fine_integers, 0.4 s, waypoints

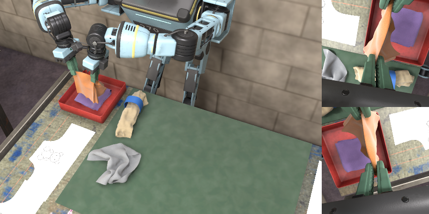R 539 -169 1064, 13 19 -97, 99 -2 13, 8. L 540 -74 1062, 13 -17 -98, -99 0 -13, 4. Base. Camera 1406 682 2158, -58 -31 -75, -44 90 -3
53866,-16927,106407,-21852,-21696,-3485,807,54024,-7385,106205,21781,-22027,3291,381,0,0,0

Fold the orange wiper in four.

53870,-16924,106424,-21865,-21714,-3462,415,54055,-7258,106195,21774,-22044,3283,0,0,-2784,0
